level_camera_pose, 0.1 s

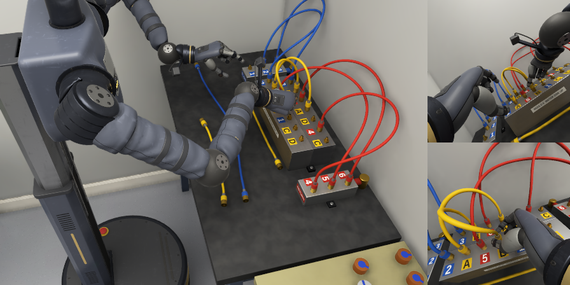R 242 899 1072, 21 67 72, 96 0 -28, 8, tips 15 31 124, 15 63 125, 7 44 72, -10 41 64, -22 39 58. L 65 825 1145, 77 64 -2, -64 77 0, 44, tips 15 -7 125, 15 -87 125, 6 -44 74, -10 -40 66, -21 -39 60. Base. Camera 1888, 0 72 69, 100 0 0
R560725518521567572596500472008t500500500i500500500m500500500r500500500l500500500 L516706536577564498436577500044t500500500i500500500m500500500r500500500l500500500 B500500500

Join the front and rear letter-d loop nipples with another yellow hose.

R560724517521567571596500472013t499497500i499503500r500500502l501500501 L516706536576565500435576501036t500493500i500508500l500500499
